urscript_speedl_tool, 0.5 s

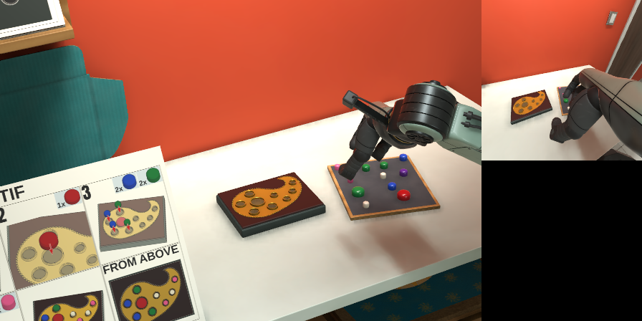R 139 705 1161, -49 84 23, 32 -7 94, 33, tips 21 19 137, 22 89 132, 8 53 90, -13 48 80. Camera 899, -3 51 86, 100 7 0

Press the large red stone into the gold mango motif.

speedl(in_tool([-0.177, 0.120, -0.010, -0.11, 0.03, 0.06]), a=5)
rq_move(216)
set_thumb([0.003, 0.013, -0.005])
set_index([0.004, -0.019, -0.004])
set_middle([0.000, 0.000, -0.002])
set_ring([0.000, 0.000, -0.003])
